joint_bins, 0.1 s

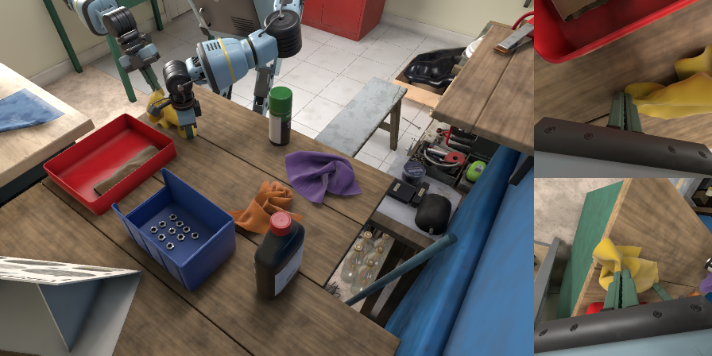R joints 103 36 -85 109 -100 65 46, 486 -54 76, 10 42 -90, -45 83 33, 2. L joints 108 21 -95 70 89 -79 -1, 586 122 13, -5 -5 -100, -76 -64 8, 2. Torso joints 402. Base. Camera 1253 670 750, -60 -26 -75, -39 92 -1

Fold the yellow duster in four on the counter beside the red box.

128 128 128 128 128 128 128 0 128 128 128 127 128 128 127 0 128 128 128 128
